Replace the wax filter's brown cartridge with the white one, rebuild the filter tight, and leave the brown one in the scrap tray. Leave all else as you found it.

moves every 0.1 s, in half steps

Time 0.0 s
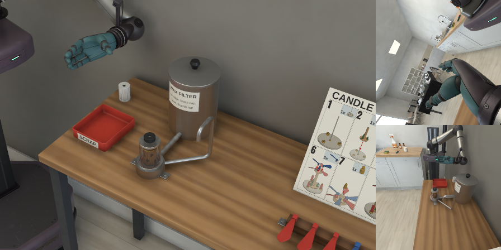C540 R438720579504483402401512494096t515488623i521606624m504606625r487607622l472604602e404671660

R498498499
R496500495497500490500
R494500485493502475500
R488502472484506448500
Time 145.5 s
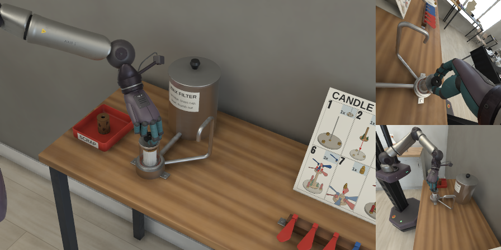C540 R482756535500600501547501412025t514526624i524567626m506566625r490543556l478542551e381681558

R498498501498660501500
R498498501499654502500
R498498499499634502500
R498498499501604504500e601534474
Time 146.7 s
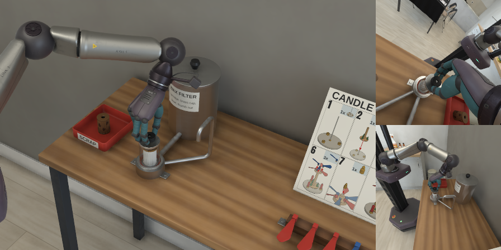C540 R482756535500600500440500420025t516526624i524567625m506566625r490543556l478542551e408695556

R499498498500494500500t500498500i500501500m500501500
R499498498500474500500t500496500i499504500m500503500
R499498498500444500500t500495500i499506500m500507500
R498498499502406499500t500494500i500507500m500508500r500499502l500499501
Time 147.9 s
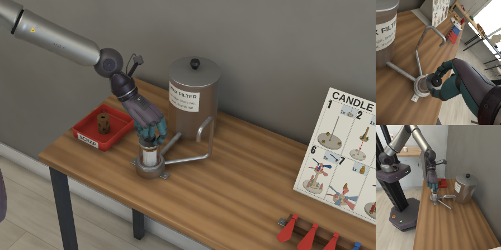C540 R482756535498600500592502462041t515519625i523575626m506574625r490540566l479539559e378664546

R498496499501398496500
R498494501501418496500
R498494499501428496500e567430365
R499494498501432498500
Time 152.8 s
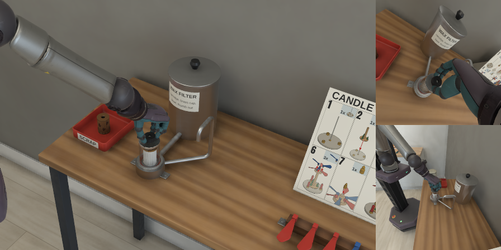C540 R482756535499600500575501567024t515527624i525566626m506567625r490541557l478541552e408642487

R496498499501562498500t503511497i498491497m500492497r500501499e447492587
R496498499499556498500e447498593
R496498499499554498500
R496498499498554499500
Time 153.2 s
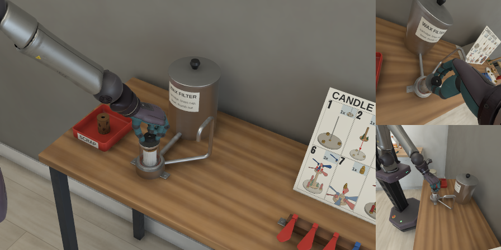C540 R482756535499600501593500538024t516527624i524567625m506567625r490542556l478541551e400641501

R496498499498558501500e429526627
R496498501498562501500
R496498499498564499500e427550632
R496496499498566499500
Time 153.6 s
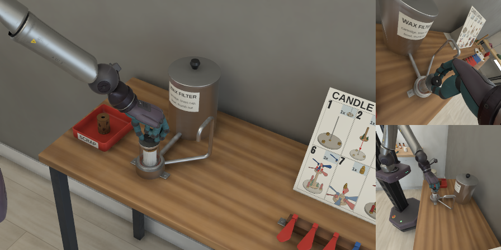C540 R482756535499600501600501505024t516527624i524567625m506566625r490542556l478541551e389646521

R496498499498574499500t500511497m500493498r499501500
R498498501498598501500
R498496501498622501500
R496496501498640499500
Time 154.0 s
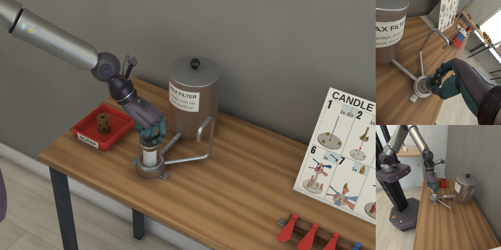C540 R482756535499600502590502457024t516526624i524566625m507566625r490543556l478541551e379661544

R497496503496652499500
R496496501498656499500
R498496501498660501500
R498498501498660501500
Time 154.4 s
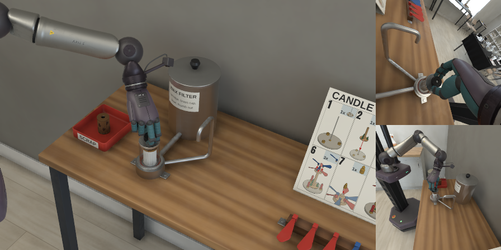C540 R482756535500600501527501404025t515526624i524566625m507566625r490543556l478541551e385685559

R498498499499656502500
R498496499499634502500e627550477
R498496499499604502500
R498496499501564502500
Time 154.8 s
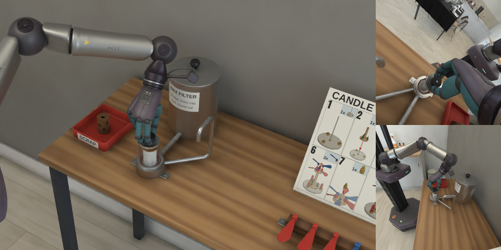C540 R482756535501600500452500412025t515526624i524566625m507566625r490543556l478541551e405695557

hold
hold
hold
hold
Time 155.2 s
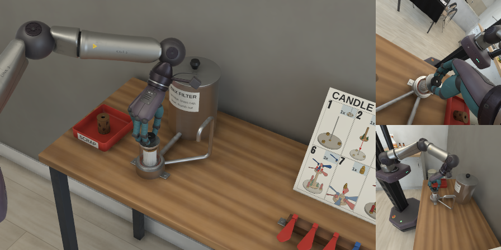C540 R482756535500600500440500420025t516526624i524566625m507566625r490543556l478541551e408695556

Ri498492498
Rt500506499i499496499m500497499
R498496499500494500500t500499500i500501500m500501500
R498496499500474500500t500498500i500502500m500502500
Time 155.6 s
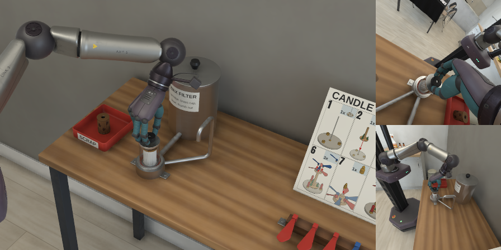C540 R482756535500600500440500420026t516526624i524567625m507566625r490543556l478541551e408695556

R498498499500448500500t500496500i500504500m500504500
R498498499500408500500t499493500i500507500m500508500r500499502l500499501
R499498498500376500500t499495500r500497504l501497503e386464523
R499496496500354500500m500504500r500498506l501498505
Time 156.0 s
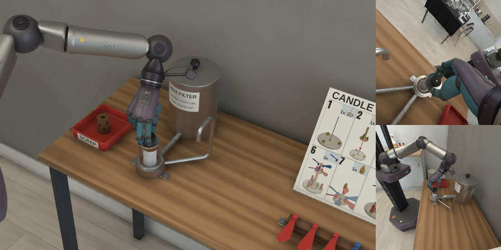C540 R482756535500600501477501403039t515520624i524574625m507574625r490541558l478540552e398692559

R499496496498344501500r500499505
R496496495498338499500r500500504
R497498497498338499500i499500500r500500504l500500502
R496498495499342496500r500500502
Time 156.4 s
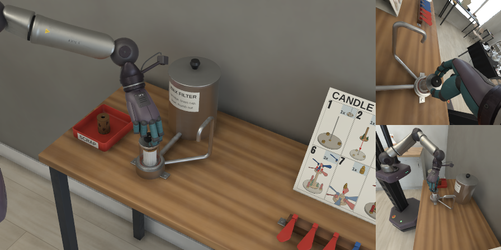C540 R482756535499600501559502420041t515519624i524575625m507575625r490540564l479539557e379677555

R496502495499348496500r500500502l500500502
R495500497499370496500
R496498499499396496500l501500502
R496494501501416496500e560410365
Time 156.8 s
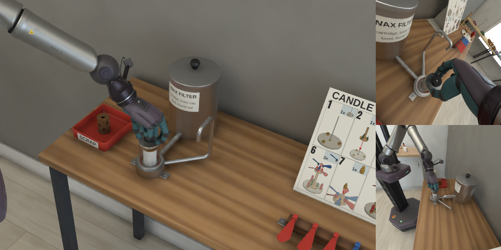C540 R482757535498600500598502481041t515519624i523575625m507575625r490540566l478539559e383653534

R498494501501426496500
R499494498501432498500e568444365
R501494496501436498500
R501494496501440498500e564470372
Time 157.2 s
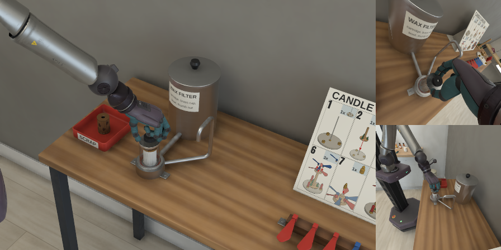C540 R481757535499600499598501521041t515519624i523575625m507575625r490540566l479539560e394643513

R499492498501444498500
R499492498502446499500
R499494498502446499500e551496401
R501494498502442499500
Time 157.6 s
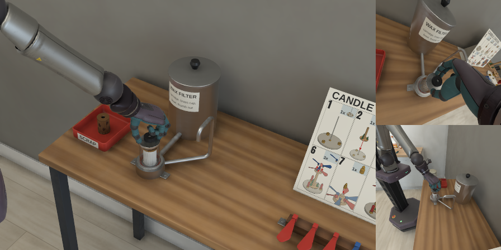C540 R481756535499600499587501549041t515519624i523575625m507575625r490540566l479539560e403641495

R499496498502426499500e554512417
R501496498502410499500
R502496499502396499500
R502496499502376499500e583544431
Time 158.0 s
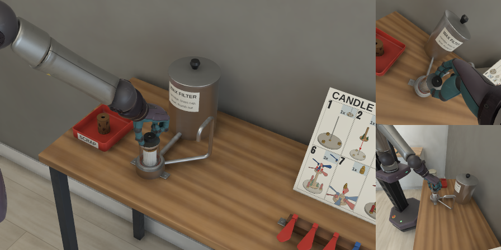C540 R482756535499600499557501582041t515519624i523575625m507575625r490540566l479539560e411643483

R499498498502360499500
R501498496502348499500
R500500494502342499500
R500500494500340500500
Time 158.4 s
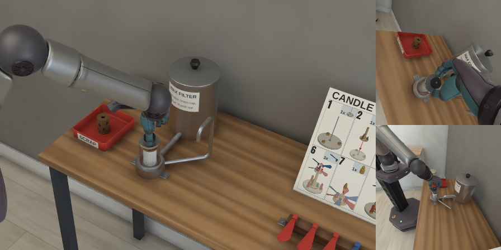C540 R482755535500600500492500600041t515519624i523575625m507575625r490540566l479539560e427653475

R498502494500338500500
R498502494498338501500e584590562
R498504494496344501500
R499502496496366501500
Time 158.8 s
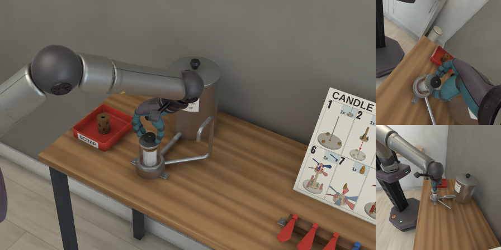C540 R482755535501600502412500547041t515519624i523575625m507575625r490540566l479539560e440667482

R498502499496396501500
R498500499496436501500
hold
hold
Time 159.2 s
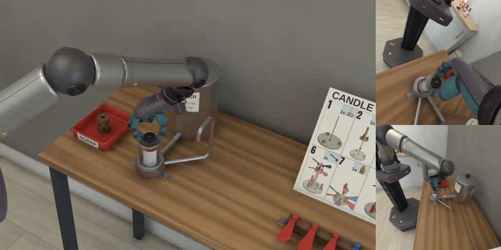C540 R482756535500600501400500504041t515519624i523575625m507575625r490540566l479539560e444672489

R499500498498496501500
hold
hold
Rt500505500i500495500m500495500
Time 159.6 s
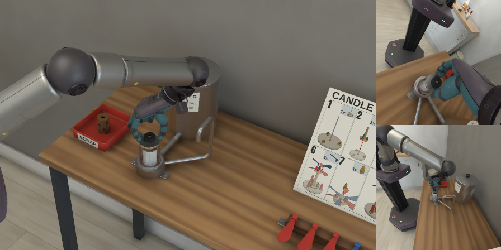C540 R482756535500600500400500502041t515519624i523575625m507575625r490540566l479539560e444673489

R498498499500502500500
Rt500505500i500495500m500495500
Rt500504500i500495500m500495500
R498498499500504500500t500504500i500495500m500495500
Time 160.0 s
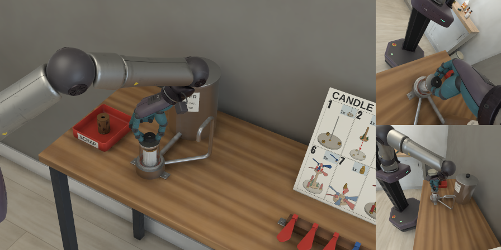C540 R482756535500600500400500503030t515524624i523569625m507569625r490540566l479539560e444673489

R498498501500506500500t500499500i500495500m500495500
R498498499500524500500i500495500m500499500
R499500498500546500500t500505499i500498499m500498499
R499500498501582498500t501514497i499496499m499495498r500500498l500500498
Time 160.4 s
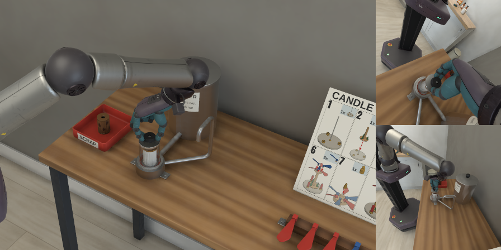C540 R482756535500600500401500513027t515523624i524565626m507566626r490540566l479539560e444672488

R499500498501614498500t502516496i499496498m499494497r500500497
R499498498502636499500t502514497i499494499l501500497
R498498499501648502500i499493498m500493498r500500497l501501497
R498498499501652502500t502514497r500500497e418418458
